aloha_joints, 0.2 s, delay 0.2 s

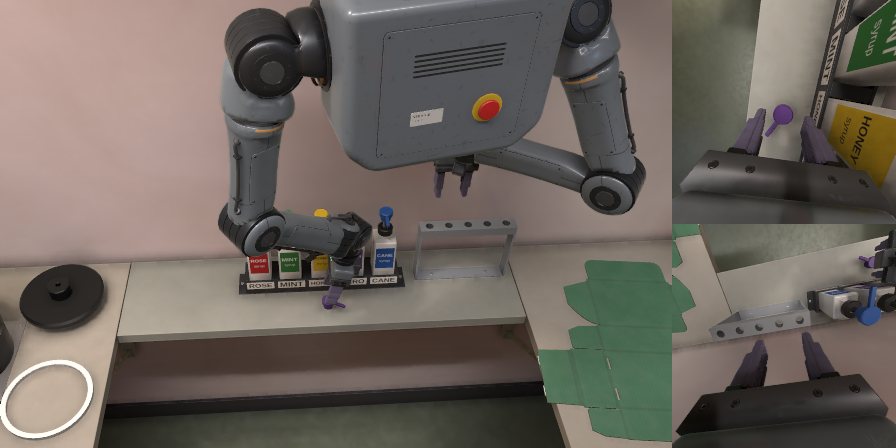R joints -23 24 -36 125 56 -95 -2, 224 -194 303, 0 0 -100, 21 98 0, 50. L joints -1 12 -64 68 12 -66 -48, 204 99 61, 5 23 -97, 98 -21 0, 50. Torso joints 763. Base. Camera -826 390 1336, 69 -20 -70, -27 -96 1
[-0.026, 0.215, -1.120, 1.181, 0.201, -1.160, -0.836, 0.54, -0.406, 0.412, -0.629, 2.181, 0.975, -1.653, -0.031, 0.53, 0.763, 0.000, 0.000, 0.000]

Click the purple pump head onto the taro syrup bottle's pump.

[-0.013, 0.180, -1.110, 1.079, 0.185, -1.096, -0.829, 0.54, -0.407, 0.411, -0.628, 2.181, 0.975, -1.653, -0.032, 0.53, 0.763, 0.000, 0.000, 0.000]
